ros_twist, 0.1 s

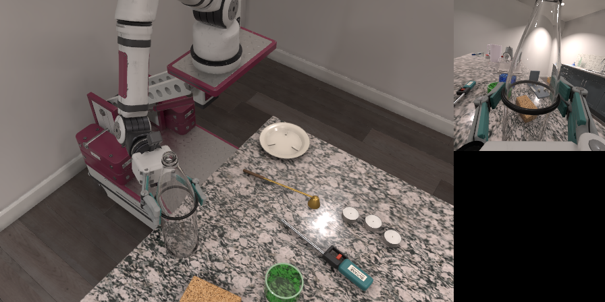R 623 -577 1080, 93 -38 -1, -37 -91 16, 85. Camera 986 -895 1752, -41 54 -74, 79 61 0

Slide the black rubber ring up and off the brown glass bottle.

twist: {linear: {x: 0.000, y: 0.000, z: 0.000}, angular: {x: 0.00, y: 0.00, z: 0.00}}
gripper: {position: 0.086}
